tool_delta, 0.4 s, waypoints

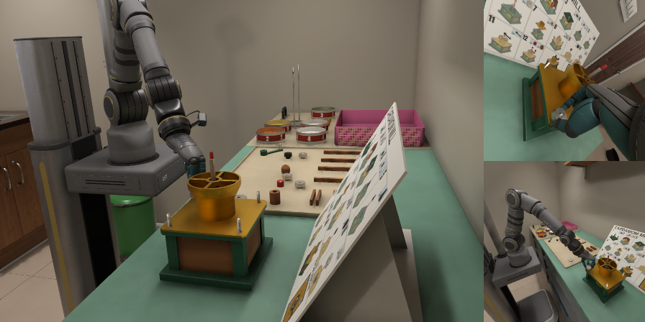R -105 287 771, 3 100 -6, 45 -6 -89, 9, tips 12 25 103, 13 56 105, 5 38 53. Base. Camera 1203, -2 29 96, 100 6 0

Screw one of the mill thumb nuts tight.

R500500500500500502491t510536480i508464480m500500500 B500500500
